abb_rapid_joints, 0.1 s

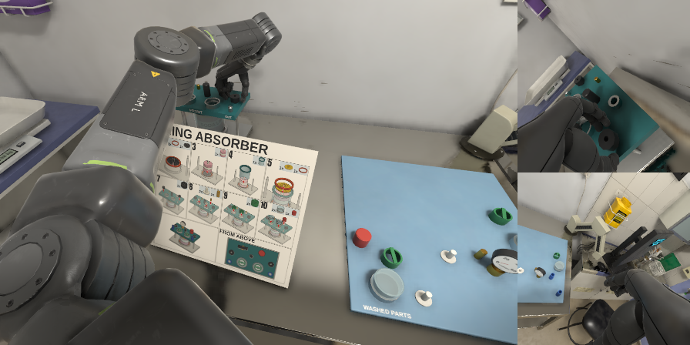R joints 122 65 -60 94 89 -115 28, 364 -386 484, 0 0 -100, 100 0 0, 96, tips 15 -12 123, 21 106 124, 4 106 125, -13 107 122, -28 104 102. L joints 104 43 -119 41 75 -92 101, 542 586 168, 0 0 -100, 27 -96 0, 41, tips 15 -18 124, 24 -75 126, 7 -75 125, -10 -40 66, -21 -39 60. Torso joints 378. Base. Head 41 45. Camera 53 54 550, 53 47 -71, 66 -75 0
T_ROB_R: MoveAbsJ [121.7,65.3,-60.1,94.2,89.5,-115.0,28.2], vmax, fine, tool0;
T_ROB_R: g_MoveTo 96.0;
T_ROB_R: Set_thumb [15.0,-12.1,123.1];
T_ROB_R: Set_index [21.1,105.7,124.2];
T_ROB_R: Set_middle [4.0,106.3,125.3];
T_ROB_R: Set_ring [-12.5,106.7,121.6];
T_ROB_R: Set_little [-28.1,104.4,102.2];
T_ROB_L: MoveAbsJ [103.6,43.1,-119.5,41.3,75.3,-91.8,101.4], vmax, fine, tool0;
T_ROB_L: g_MoveTo 41.5;
T_ROB_L: Set_thumb [15.5,-18.4,124.3];
T_ROB_L: Set_index [24.0,-75.1,125.8];
T_ROB_L: Set_middle [6.6,-74.7,124.9];
T_ROB_L: Set_ring [-9.6,-40.2,66.2];
T_ROB_L: Set_little [-21.1,-39.0,59.6];
Set_torso [377.7];
Set_base [0.0,0.0,0.0];
Set_head [41.2,45.1];

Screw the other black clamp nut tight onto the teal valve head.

T_ROB_R: MoveAbsJ [121.6,65.2,-60.1,94.1,89.4,-115.0,28.1], vmax, fine, tool0;
T_ROB_R: Set_thumb [14.9,-12.0,123.1];
T_ROB_L: MoveAbsJ [103.5,42.9,-119.5,41.1,75.3,-91.7,101.2], vmax, fine, tool0;
T_ROB_L: g_MoveTo 38.5;
T_ROB_L: Set_thumb [15.5,-20.4,124.3];
T_ROB_L: Set_index [24.0,-71.1,124.8];
T_ROB_L: Set_middle [6.6,-72.7,124.9];
T_ROB_L: Set_ring [-9.7,-40.4,65.6];
T_ROB_L: Set_little [-20.9,-38.9,59.6];
